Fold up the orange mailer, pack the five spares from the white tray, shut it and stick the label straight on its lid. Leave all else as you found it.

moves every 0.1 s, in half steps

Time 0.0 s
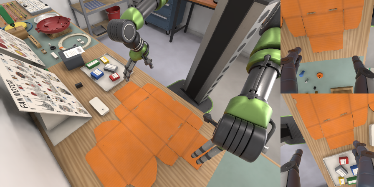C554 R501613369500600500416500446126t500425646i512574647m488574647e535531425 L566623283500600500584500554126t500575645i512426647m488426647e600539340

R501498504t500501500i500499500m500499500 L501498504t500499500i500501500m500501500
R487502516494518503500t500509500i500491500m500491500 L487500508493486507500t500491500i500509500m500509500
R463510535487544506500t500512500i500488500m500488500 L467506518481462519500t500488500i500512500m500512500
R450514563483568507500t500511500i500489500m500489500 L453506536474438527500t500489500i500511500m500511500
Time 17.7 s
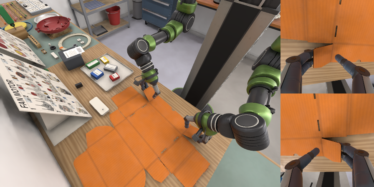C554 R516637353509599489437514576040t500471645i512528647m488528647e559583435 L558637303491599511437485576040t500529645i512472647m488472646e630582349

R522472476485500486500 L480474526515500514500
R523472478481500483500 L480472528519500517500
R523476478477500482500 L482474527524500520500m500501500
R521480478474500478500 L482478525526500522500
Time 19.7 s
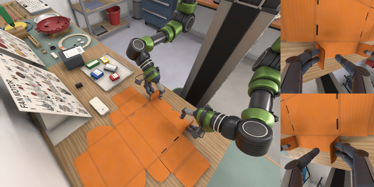C554 R521632346526592469441540570039t500471645i512527647m488527647e559583436 L552631309474591531442460570039t500529645i512472646m488473647e629582348

R509498505498500498500 L506498509502500502500
R515498507495500497500 L511498516503498504500m500501500
R523498514495498495500 L517498528505498505500
R527496518495496495500m500500499 L520498535505496505500
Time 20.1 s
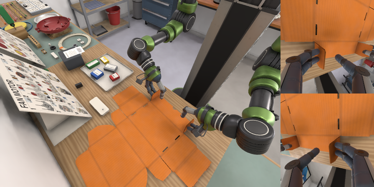C554 R523631347527591468442542569039t500471645i512527647m488527647e560583437 L554631312473591533442458569040t500529645i512472646m488472647e631583349

R530498521495496495500 L521496541505496505500
R532498523495494495500 L524498547505494505500
R532498523493494495500i500499500 L524498547505494505500i500501501
R530498523491494493500m500500501 L522500545507494507500
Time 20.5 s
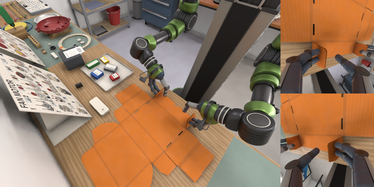C554 R528631350531589466441546567039t500471645i512528647m488528646e563583440 L557631318469589534441454567040t500529645i512472647m488472647e635583356

R530500519i500499500 L517500540507496507500
R524502512493496495500 L512500534507496505500i500501500
R517500507 L506500523505498503500
Li500501499
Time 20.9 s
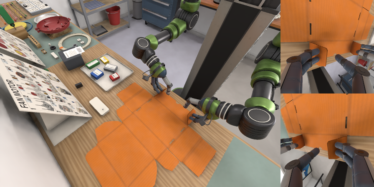C554 R532631352533587464441549564040t500471645i512528647m488528647e566583442 L559631323466587536441451564040t500529645i512472647m488473647e639583360

R504500501500500498500
Ri500499499
hold
hold
Li500499500m500500499
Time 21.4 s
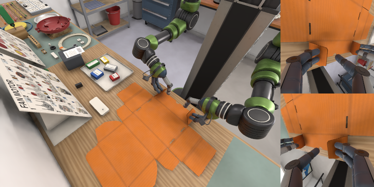C554 R532631352534587464441550564039t500471645i512527646m488528647e566583442 L559631323466587537441450564039t500529645i512473647m488473647e639583360

R507504495495500495500 L495504509505500505500
R516510485486500488500m500500499 L481510521512500512500
R523520478481500483500 L475520531517500517500
R523526478481500485500m500499499 L473524531517500517500
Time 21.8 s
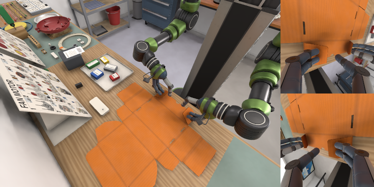C554 R534633350539582458444557561039t500471645i512527646m488528646e565583442 L556633326462583542444444561040t500529645i512471647m488473646e639583360

R521528480486500488500i500501501 L480528524514500512500i500501500m500500501
R516528485m500499500 L485528519i500502500
R509516492498500498500 L493516509
R499494504 L504494499500500500500
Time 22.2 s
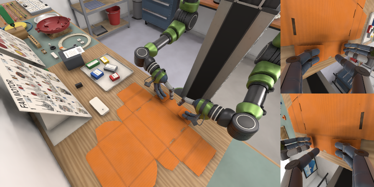C554 R536637347542579455446561558039t500471645i512528647m488528646e564583441 L554637329459579546446439558039t500529645i512473647m488473647e638583359

R487472516507500507500 L516472485493500495500
R475460531512500512500 L528460473486500488500m500499500
R466462540519500517500 L536464463481500483500i500499500
R461474547522500521500 L543474456478500479500
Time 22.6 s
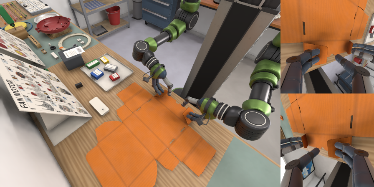C554 R532632352537584460443554562039t500471645i512528647m488527646e565583442 L558632325463584540443446562039t500529645i512473647m488472647e639583360

R448484537522500521500 L531484444478500479500
R429486514519500519500 L510486427481500481500
R404488498519500515500 L490486406481500485500
R383490492516500513500 L482490385483500485500
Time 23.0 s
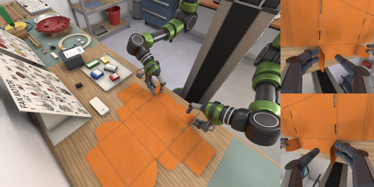C554 R521630355529591469438542567039t500471645i512528647m488527646e563583439 L560630313472591531439458567040t500529645i512472647m488472647e636583356

R373494483514500512500 L473494377486500488500
R375496469510500510500 L457496380490500490500
R382498451508500509500 L440498387493500493500
R388500440 L429500392493500495500
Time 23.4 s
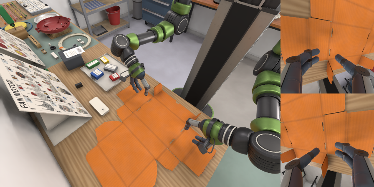C554 R502630350524594474436535569039t500471645i512528647m488527646e549582429 L553630295477594526437465569040t500529645i512472647m488472647e626581342

R389502434505500505500 L423502395493500497500
R391504431505500505500 L422504398493500497500
R397516434 L427516405495500497500
R411536442503500506500 L435536416495500497500
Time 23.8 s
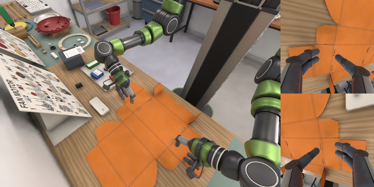C554 R487631340523595477436533569039t500471645i512528647m488527646e533576417 L542631281478594524436467570040t500529645i512472647m488472647e615575326

R436542458503500504500 L453542439
R461532476 L474532464
hold
hold
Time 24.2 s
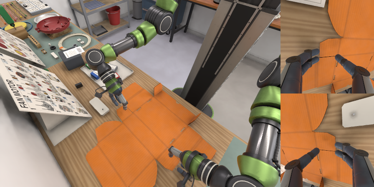C554 R479637335522595478435531570039t500471645i512528647m488527646e524571410 L536637272479595524436469570040t500529645i512472647m488472647e608568316

hold
hold
hold
hold
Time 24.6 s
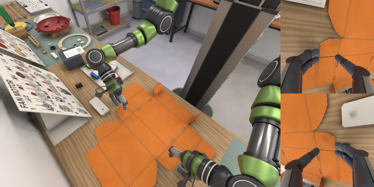C554 R479637335521595478435531570039t500471645i512528647m488527646e524571410 L536637272479595523436469570040t500529645i512472647m488472647e608568316

hold
R500498502
R500498502
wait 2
B500501500
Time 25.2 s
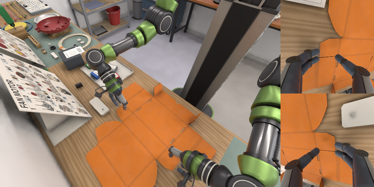C554 R479637335521595478435531570039t500471645i512528647m488527646e524571410 L536637273479595523436469570040t500529645i512472647m488472647e608568316

B504507497
B509515494
B513520492
B509515495
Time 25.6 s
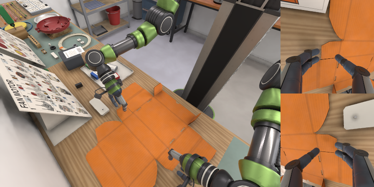C554 R479637332521595477436531571039t500471645i512528647m488527646e525571406 L535636269480595523437469571040t500529645i512472647m488472647e608568311

hold
hold
hold
hold
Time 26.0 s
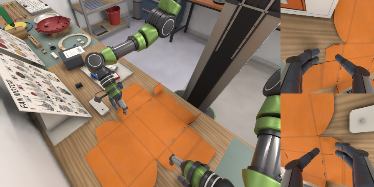C554 R479636330521595477437531571039t500471645i512528647m488527646e526571405 L536637266480595523437469571040t500529645i512472647m488472647e608569309

hold
hold
hold
hold
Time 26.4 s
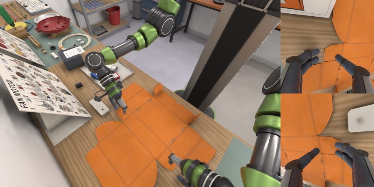C554 R479637330521595477437531571039t500471645i512528647m488527646e525571404 L536637266480595524437469571040t500529645i512472647m488472647e608568309

hold
hold
hold
hold
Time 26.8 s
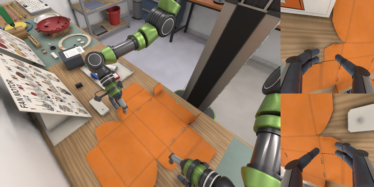C554 R479637330521595477437531571039t500471645i512528647m488527646e525571404 L536637267480595523437469571040t500529645i512472647m488472647e608568309

hold
R499500520500498500500 L504500524500498500500
R499502539 L505502544500496500500
R499516541 L506516546
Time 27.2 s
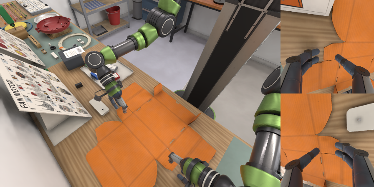C554 R479637332521595478436531571039t500471645i512528647m488527646e526571405 L536637268480595523436469571040t500529645i512472647m488472647e609570311

R501528528 L504528534
R502534512 L501532516
R504530499 L497530509
R509520490498498500500 L493518507500500502500
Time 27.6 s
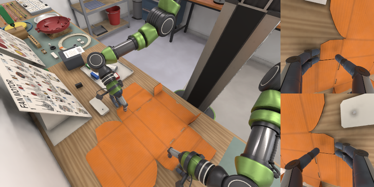C554 R479641335521595477436531570039t500471645i512528647m488527646e525572406 L536641273479595523436469570040t500529645i512472647m488472647e610571314

R512508488498498498500 L490510512503500504500
R513504492493500495500i500501500 L492504514505500505500
R509502494490500491500m500501501 L494504511510500509500
R504502501483500485500 L501502506517500515500
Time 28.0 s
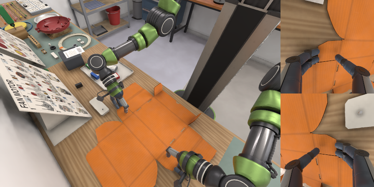C554 R480642333522594475436533569040t500471645i512528646m488528646e525571406 L535642274477594524436467570040t500529645i512472646m488472646e609571313

R501500504476500478500m500500501 L504502501524500522500
R497500507471500471500 L508500497531500527500
R495496509468500469500i500499501m500499501 L508498497533500529500m500501501
R497492507473500474500 L508492497529500526500m500501501
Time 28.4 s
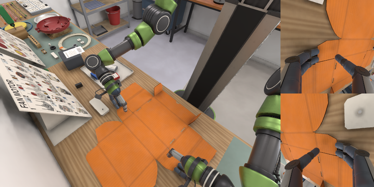C554 R479641334531589466440546565040t500471645i512529646m488528646e519568406 L535641273469589534440454565041t500529645i512471646m488471646e609568308

R501484504481500483500 L504484501i500501501m500501501
R506470501 L501472506512500510500
R510458496m500498500 L498458511i500502500m500502500
R515450493 L494450515i500503500
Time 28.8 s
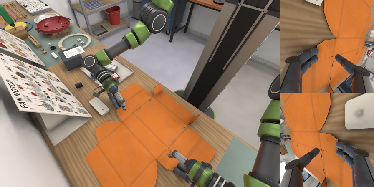C554 R479638334539582458445558560042t500471645i512530648m488530648e517568407 L535638273461582543445442560042t500529645i512470647m488470648e610567305

R518448489498500498500i500496499m500496499 L489448520i500504499m500504499
R525450481m500495499 L482450525i500505499m500505499
R528454475i500495499 L475452531i500506499m500506499
R535458468i500495499m500494499 L470458538
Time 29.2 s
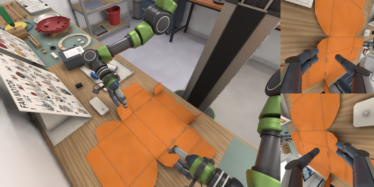C554 R481630332539582457445558560042t500471645i512530647m488530647e522570408 L534630275461582543445442560042t500529645i512470647m488470647e611570310

R535468466500500498500i500495499 L468466538500500502500i500506499m500506499
R521488482507500505500i500495499m500495499 L483488521493500495500
R501512504516500513500m500497500 L502512502485500486500
R487530518526500522500 L518530485476500476500
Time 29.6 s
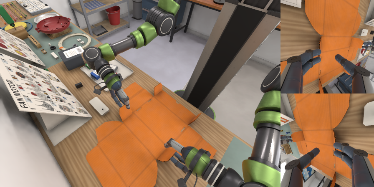C554 R484626329537584460443554562036t500471645i512524645m488524645e525572407 L531626278463584540443445562035t500529645i512477645m488477645e611572313

R480542526531500529500i500502501m500501501 L523542478469500471500i500498501m500498501
R480554526536500532500m500502501 L523554480464500468500
R484560523536500534500i500503501m500502501 L519560482464500468500i500498501m500498501
R489548516527500526500m500502501 L516548487471500474500i500498501m500498501
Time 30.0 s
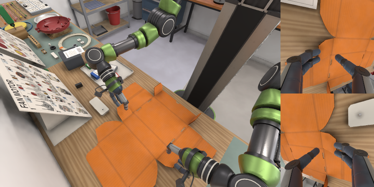C554 R480634333523594476436534569037t500471645i512526646m488525646e527573407 L534634274477594525436466569038t500529645i512474646m488474646e611572315

hold
Rm500502500 Li500498500m500498500
Ri500501500
hold
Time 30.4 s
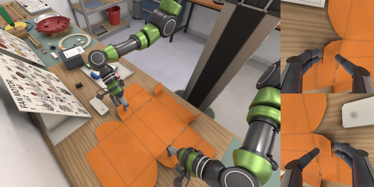C554 R479638334517597482434525571039t500471645i512527646m488527647e528573406 L535638273484597518434476571039t500529645i512473647m488473647e610573317

hold
R508512497507500507500 L497512507493500493500
R514522489515500514500 L492522514486500488500
R525522478519500519500 L482522525481500483500
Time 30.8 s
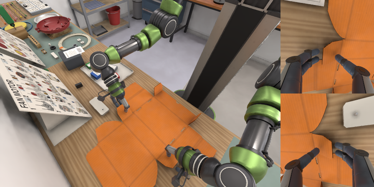C554 R480640333513598486434519572039t500471645i512528646m488528647e529573406 L535640274487598514433481572040t500529645i512472647m488472647e610573317

R531510470519500517500 L475510533481500483500
R530492473512500510500 L475492531488500490500
R525478478503500504500 L480478526498500498500
R519472481495500497500 L483472521503500506500
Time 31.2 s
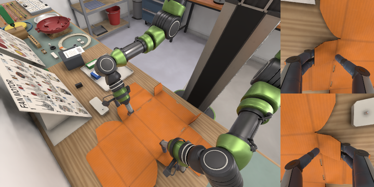C554 R484639329507599492433511573040t500471645i512528647m488528647e532574404 L531639278492599508433489573040t500529645i512472647m488472647e608574321

R519470482491500493500 L483470521508500509500
R521470480488500488500 L482470523512500512500
R523470478483500485500 L480472524516500513500
R523472478481500481500 L480474526519500517500
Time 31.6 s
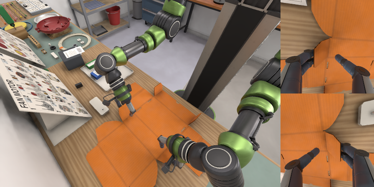C554 R487635326513598486434520572040t500471645i512528647m488528647e532574404 L528635281487598514434480572041t500529645i512471647m488471647e609574321

R523476478478500479500 L480476524522500521500i500501500m500501500
R523480478474500478500m500499500 L480478526524500524500
R525482478471500474500i500499500 L480482526529500526500
R528486473469500473500 L475486531531500527500
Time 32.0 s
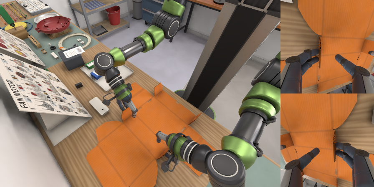C554 R491632322525593473437536569040t500471645i512529647m488529647e532574404 L525632285475593527437464568041t500529645i512471647m488471647e609574320

R533492468469500471500 L470492536531500529500i500502500m500502500
R536504463469500473500i500498500m500498500 L466502538529500529500
R536514463471500474500 L466514538527498526500
R531522468478500479500 L471522533522498521500m500502499
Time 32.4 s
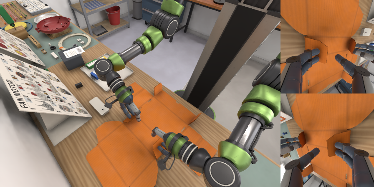C554 R496632316537583459443555561040t500471645i512528647m488528647e530573404 L519632291463583540443445561040t500529645i512472647m488472647e608573319

R526526475483500485500 L478528528517500515500
R519528482i500501500m500498499 L483528521i500501499
R514524489i500501500 L488524514m500499500
R504504499500500500500 L499504504500500500500
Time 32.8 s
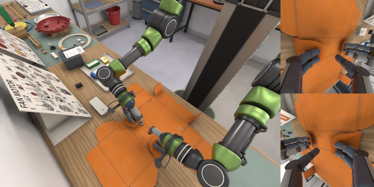C554 R499636313542579455446561558039t500471645i512527647m488526646e527571401 L516636294459579545446439558038t500529645i512474646m488473646e605571317

R494482511503500504500m500501500 L511482494497500496500
R480464524510500509500 L523464480490500491500i500499500
R472460535515500514500 L533460468484500487500i500499501m500498501
R463468545521500519500 L542468458479500481500
